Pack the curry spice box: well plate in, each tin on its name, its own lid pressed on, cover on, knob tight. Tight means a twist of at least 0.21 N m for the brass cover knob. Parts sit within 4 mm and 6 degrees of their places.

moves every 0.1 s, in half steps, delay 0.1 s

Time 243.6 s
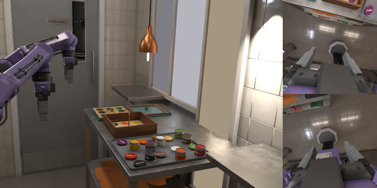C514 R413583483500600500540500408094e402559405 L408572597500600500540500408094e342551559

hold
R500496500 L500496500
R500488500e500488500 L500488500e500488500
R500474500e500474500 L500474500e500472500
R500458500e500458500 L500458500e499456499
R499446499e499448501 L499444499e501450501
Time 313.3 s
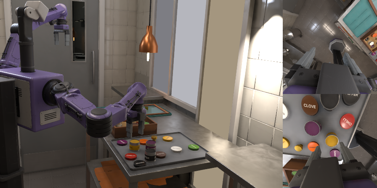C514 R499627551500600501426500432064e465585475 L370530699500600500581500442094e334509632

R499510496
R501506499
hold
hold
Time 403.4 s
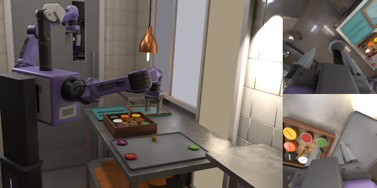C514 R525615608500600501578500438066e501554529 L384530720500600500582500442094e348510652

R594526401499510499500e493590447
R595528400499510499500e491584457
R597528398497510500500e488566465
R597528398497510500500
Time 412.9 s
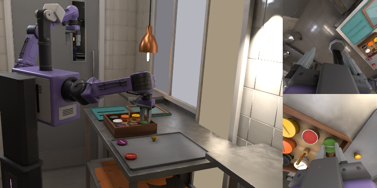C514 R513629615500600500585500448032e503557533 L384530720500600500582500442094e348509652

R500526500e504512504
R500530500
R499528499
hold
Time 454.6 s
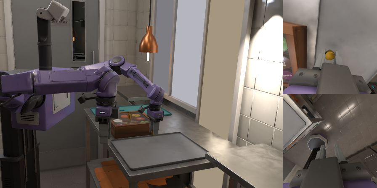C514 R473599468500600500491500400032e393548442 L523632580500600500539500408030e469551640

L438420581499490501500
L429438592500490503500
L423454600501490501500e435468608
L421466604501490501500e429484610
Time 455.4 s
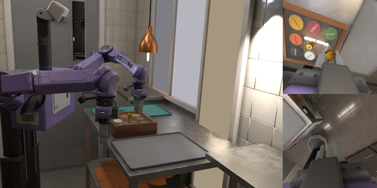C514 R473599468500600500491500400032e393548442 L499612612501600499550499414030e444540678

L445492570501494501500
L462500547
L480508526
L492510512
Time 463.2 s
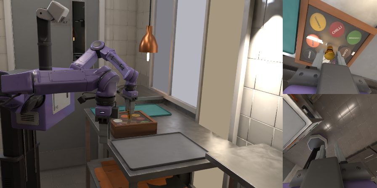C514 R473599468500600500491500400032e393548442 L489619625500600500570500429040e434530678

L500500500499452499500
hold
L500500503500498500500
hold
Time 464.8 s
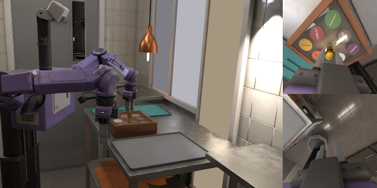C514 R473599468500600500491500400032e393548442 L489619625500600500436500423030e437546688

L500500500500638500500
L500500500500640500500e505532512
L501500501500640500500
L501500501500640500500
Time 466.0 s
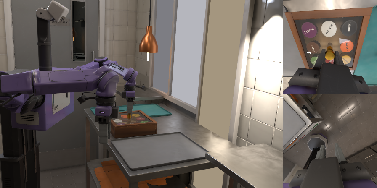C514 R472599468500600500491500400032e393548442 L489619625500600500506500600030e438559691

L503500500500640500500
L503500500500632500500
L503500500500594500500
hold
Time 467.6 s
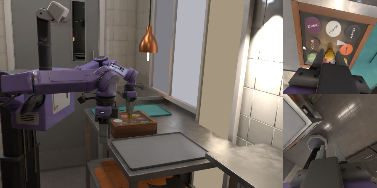C514 R472599468500600500491500400032e393548442 L489620625500600500454500589040e438557691

L499500501500360500500
L500500500500360500500
L500500500499360501500
L500500500500362500500
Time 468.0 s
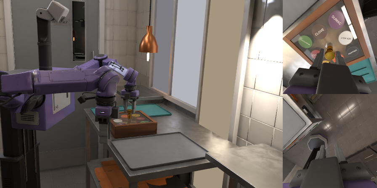C514 R472599468500600500491500400032e393548442 L489620625500600500401500516040e438552690

L500500500500362500500e496476493
L500498500500360500500
L500498500500360500500
L500500500500360500500e495468488
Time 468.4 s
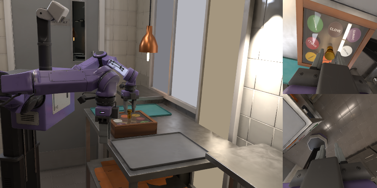C514 R472599468500600500491500400032e393548442 L489620625500600500416500446040e437549689

L500500500500360500500
L499500499500360500500
L500498500500360500500e493456480
L500498500500360500500
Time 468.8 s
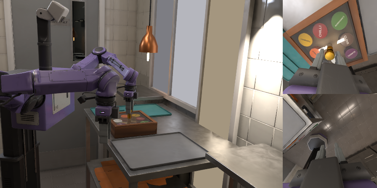C514 R473599468500600500491500400032e393548442 L489620625500600500484500401040e436543686

L500500500499360499500e490454474
L500500500499360499500
L500500500499368499500e489450464
L499498501500408500500
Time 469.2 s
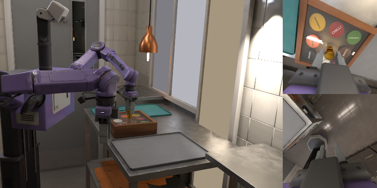C514 R473599468500600500491500400032e393548442 L489620625501600500570500428040e434532679

L499500501500452500500
hold
hold
hold
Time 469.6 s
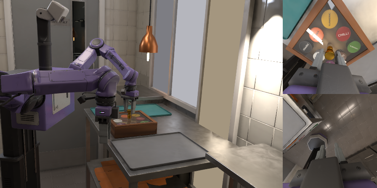C514 R472599468500600500491500400032e393548442 L489620625501600500583500445040e434529677

L500500500500548500481
L500500500500594500500e508542530
L500500500500628500500
L500500500500638500500e510560539
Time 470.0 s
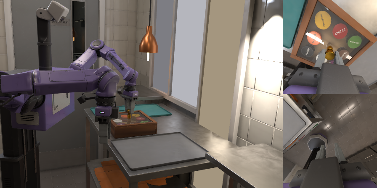C514 R473599468500600500491500400032e393548442 L489620625500600500561500421030e434532679

L500500500500640500500
L500500500500640500500e510554529
L500500500500640500500
L500500500500640500500e507544520
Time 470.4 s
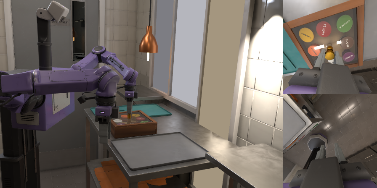C514 R473599468500600500491500400032e393548442 L489620625500600500473500404030e436543687

L500500500500640500500
L500500500500640500500
L500500500500640500500e505534512
L500500500501640499500
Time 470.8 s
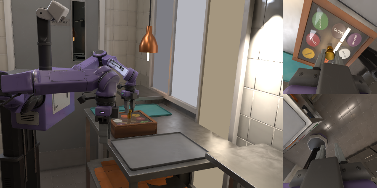C514 R472599468500600500491500400032e393548442 L489620625500600500410500456030e437549689

L501500501501638499500
L501500501500638500500
L501500501500640500500e504526507
L501500501500640500500
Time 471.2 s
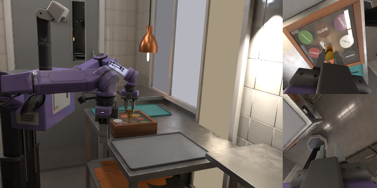C514 R472599468500600500491500400032e393548442 L489620625500600500407500536030e438554690

L501500501500640500500
L501500501499640499500
L501500501499640499500
L501500501499640499500
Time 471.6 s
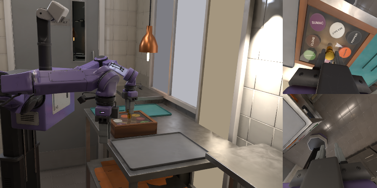C514 R472599468500600500491500400032e393548442 L489620625500600500455500589030e438556691

L501500501499640499500e501520504
L501500501499640499500
L501500501500640500500
L500500500500632500500
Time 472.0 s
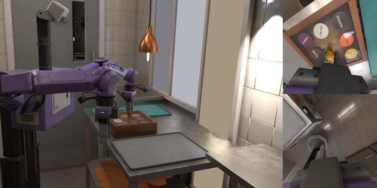C514 R472599468500600500491500400032e393548442 L489620625500600500546500589030e438560692

L500500500500594500500
hold
L500500500500516500500
hold
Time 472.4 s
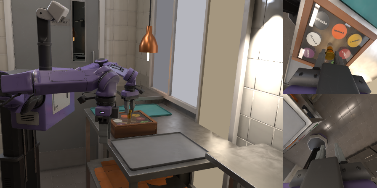C514 R472599468500600500491500400032e393548442 L489620625500600500577500563030e438561692

hold
L500500500500454500510e501500499
L500500500500406500500
L500500500500370500500
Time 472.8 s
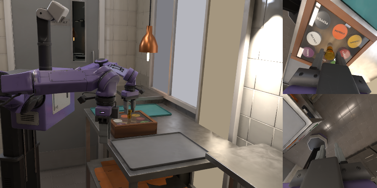C514 R473599468500600500491500400032e393548442 L489620625500600500569500572040e439561692

L500500500500362500500
L500500500500362500500e499490499
L500500500500360500500
L500500500500360500500
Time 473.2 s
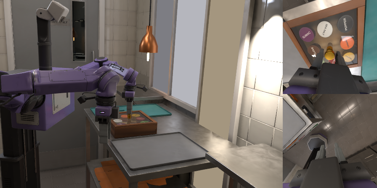C514 R472599468500600500491500400032e393548442 L489620625500600500484500599040e438558691

L500500500500360500500
L500500500500360500500
L500500500500360500500e498480494
L500498500500360500500
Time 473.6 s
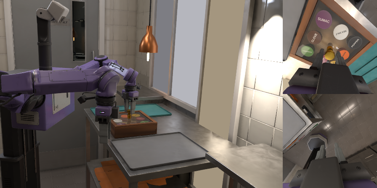C514 R473599468500600500491500400032e393548442 L489620625500600500422500563040e438556691

L500498500500360500500
L500500500500360500500e498478494
L500500500500360500500
L500500500500362500500
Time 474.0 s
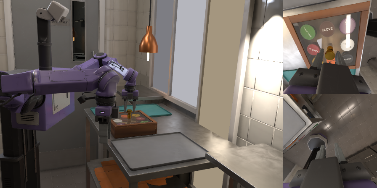C514 R473599468500600500491500400032e393548442 L489620625500600500401500484040e437552690

L500500500500362500500e496470490
L499500501500360500500
L499500501500360500500e494468487
L500500500499360501500
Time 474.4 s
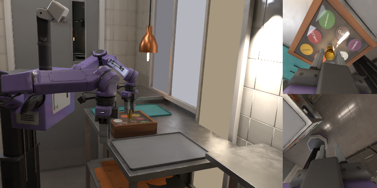C514 R473599468500600500491500400032e393548442 L489620625501600500454500411040e436545687

L500498500499360501500e493460480
L500498500500360500500
L500498500500360500500e492452473
L500500500500360500500
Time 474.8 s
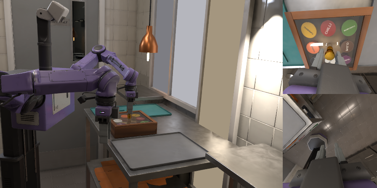C514 R473599468500600500491500400032e393548442 L489620625500600500525500403040e436539684

L500500500500368500500e492452467
L500500500500406500500
hold
hold
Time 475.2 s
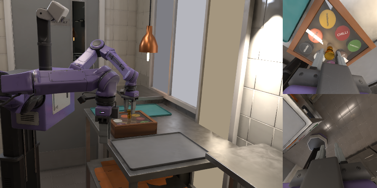C514 R472599468500600500491500400032e393548442 L489620625500600500583500444040e434530678

hold
hold
L500500500500546500481
L500500500500594500500e507538529
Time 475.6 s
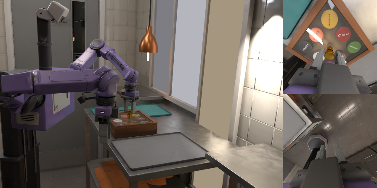C514 R473599468500600500491500400032e393548442 L489620625500600500583500444040e434530678

L500500500500628500500
L500500500500638500500e509558537
L500500500500640500500
L500500500500640500500
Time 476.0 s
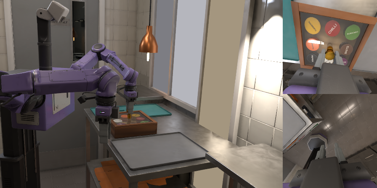C514 R473599468500600500491500400032e393548442 L489620625500600500525500403030e435537683

L500500500500640500500e507546523
L500500500500640500500
L500500500500640500500
L500500500500640500500e505536514
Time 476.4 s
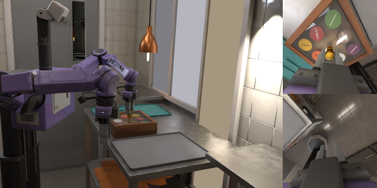C514 R473599468500600500491500400032e393548442 L489620625500600500445500417030e437545687

L500500500500640500500
L500500500500640500500
L500500500500640500500
L501500501500640500500e502526509
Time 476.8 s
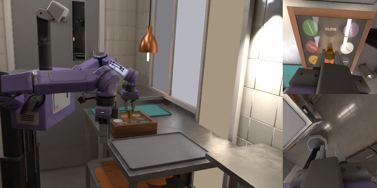C514 R472599468500600500491500400032e393548442 L489620625500600500401500485030e437551689

L501500501500640500500
L501500501500640500500
L501500501500640500500
L501500501500640500500e502524506
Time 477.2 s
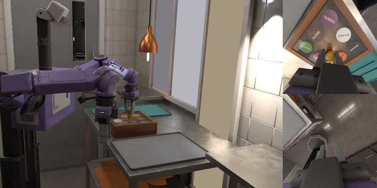C514 R472599468500600500491500400032e393548442 L489620625500600500430500571030e438556691

L501500501500640500500
L501500501500640500500
L501500501500640500500
L501500501500640500500
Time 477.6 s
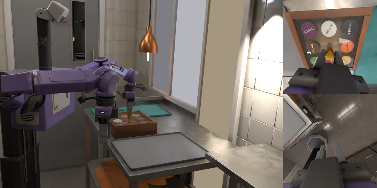C514 R472599468500600500491500400032e393548442 L489620625500600500506500600030e438559691

L501500501500640500500
L501500501500632500500
L500500500500594500500
hold
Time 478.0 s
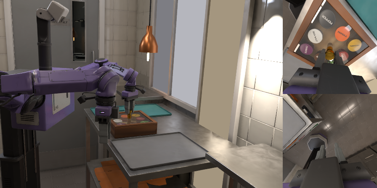C514 R472599468500600500491500400032e393548442 L489620625500600500569500572030e439561692

hold
hold
hold
L500500500500454500510e500506503
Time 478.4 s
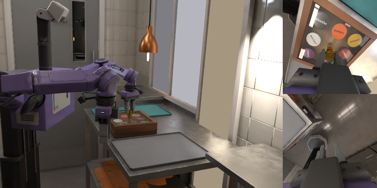C514 R472599468500600500491500400032e393548442 L489620625500600500577500563030e439561692

L500500500500408500500
L500500500500372500500
L500500500500362500500
L500500500500360500500
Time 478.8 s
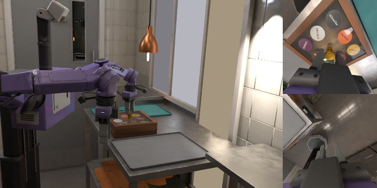C514 R473599468500600500491500400032e393548442 L489620625500600500536500593040e439561692

L500500500500360500500
L500500500500360500500
L500500500500360500500e497484497
L500500500500360500500
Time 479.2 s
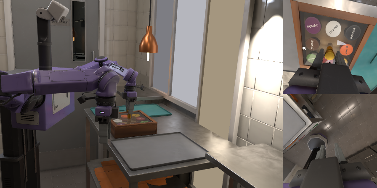C514 R472599468500600500491500400032e393548442 L489620625500600500455500589040e438558691

L500500500500360500500
L500498500500360500500e498480494
L500498500500360500500
L500500500500360500500
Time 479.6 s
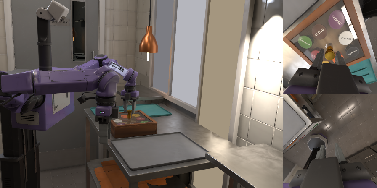C514 R472599468500600500491500400032e393548442 L489620625500600500401500516040e437554690

L500500500500360500500e498476491
L500500500500360500500
L500498500500362500500
L500498500500362500500e497468487
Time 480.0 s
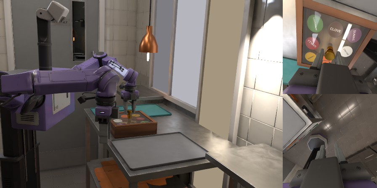C514 R472599468500600500491500400032e393548442 L489620625501600500416500446040e437550689

L500500500499360501500
L500500500499360501500e495466486
L500500500499360501500
L500500500500360500500e494456478
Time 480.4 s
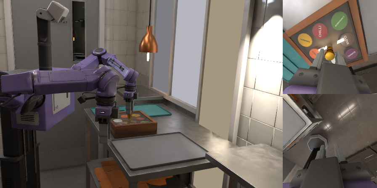C514 R473599468500600500491500400032e393548442 L489620625500600500484500401040e436544687

L500500500500360500500
L499498501500360500500e492450470
L499498501500368500500
L500498500500406500500
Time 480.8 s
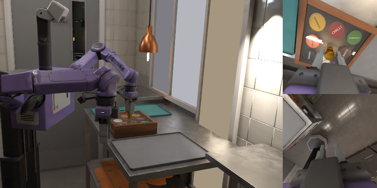C514 R473599468500600500491500400032e393548442 L489620625500600500570500428040e435533681

L500500500e497484487
hold
hold
hold
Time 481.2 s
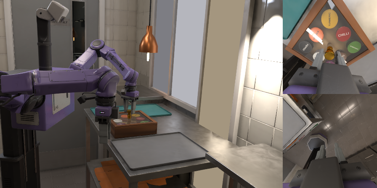C514 R472599468500600500491500400032e393548442 L489620625500600500583500445040e434531679

L500500500500546500481
L499500499500592500500e505538527
L500500500500628500500
L500500500500640500500e509556535
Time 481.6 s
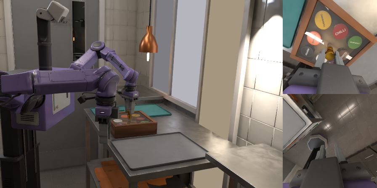C514 R473599468500600500491500400032e393548442 L489620625500600500562500422030e435534681

L500500500500642500500
L500500500500636500500e507550529
L500500500500608500500
L500500500500578500500
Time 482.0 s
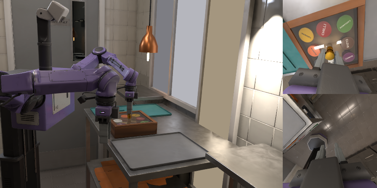C514 R473599468500600500491500400032e393548442 L489620625500600500477500403030e436544687

L500500500500556500500
L500500500500548500500
L499500501500548500500
L499500501500552500500
